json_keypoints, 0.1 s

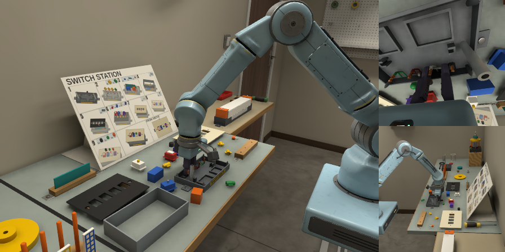R 517 262 17, 0 0 -100, -2 100 0, 21. Camera 125 903 437, 49 -80 -34, -84 -54 5
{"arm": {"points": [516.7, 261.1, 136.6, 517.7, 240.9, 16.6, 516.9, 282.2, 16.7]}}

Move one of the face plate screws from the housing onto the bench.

{"arm": {"points": [516.9, 261.2, 138.6, 517.6, 244.1, 18.6, 517.0, 279.0, 18.7]}}
